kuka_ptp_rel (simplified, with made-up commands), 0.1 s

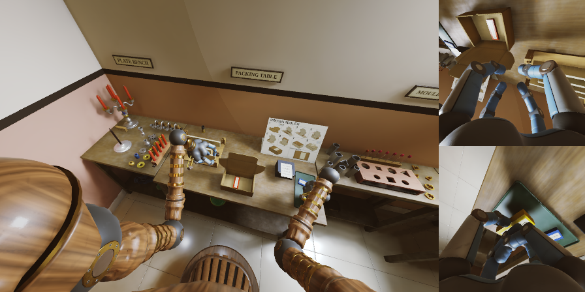R joints -18 14 45 94 -17 -101 -18, 587 -445 840, -2 -12 -99, 98 -20 1, 38, tips 0 -18 168, -25 0 113, -1 40 183, 16 0 147. L joints -1 8 12 119 28 -108 -49, 630 210 1023, 34 -41 -85, -55 65 -53, 44, tips 0 32 179, 32 0 179, 0 -31 179, -32 0 179. Torso joints 513. Base. Camera 112 18 1755, 64 16 -75, 24 -97 0

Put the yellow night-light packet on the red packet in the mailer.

R: PTP_REL {A1 0.17, A2 0.13, A3 -0.08, A4 0.42, A5 -0.11, A6 -0.50, A7 -0.26}
R: GRIP(22.5)
R: SET_thumb({thumb_x 0.0, thumb_y 1.3, thumb_z -0.5})
L: GRIP(43.6)
